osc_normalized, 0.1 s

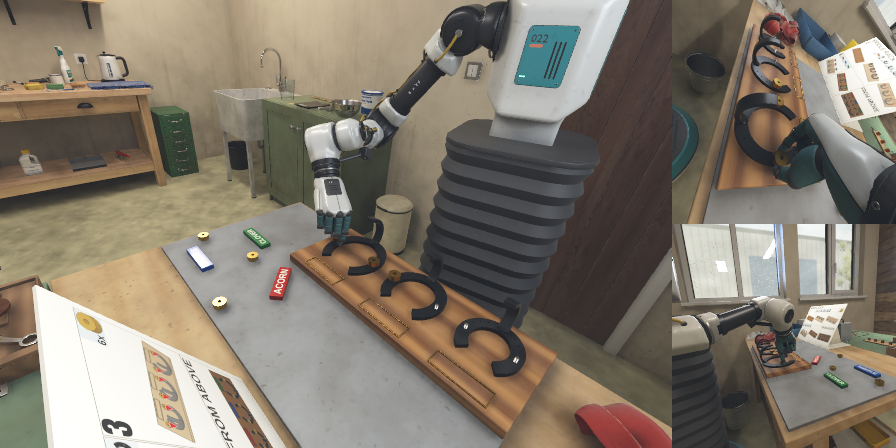R 373 -283 52, 0 0 -100, 64 77 0, 9, tips 12 28 125, 17 62 126, 7 44 69, -10 41 62, -22 40 56. Base. Camera 910 48 447, -73 -46 -50, -55 83 5

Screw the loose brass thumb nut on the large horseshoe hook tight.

[0.000, 0.000, 0.000, 0.000, 0.000, 0.000, 0.76, -0.002, -0.021, 0.001, -0.002, 0.014, 0.000, 0.000, 0.000, 0.000, 0.000, 0.000, 0.000, 0.000, 0.000, 0.000, 0.000, 0.000, 0.000]
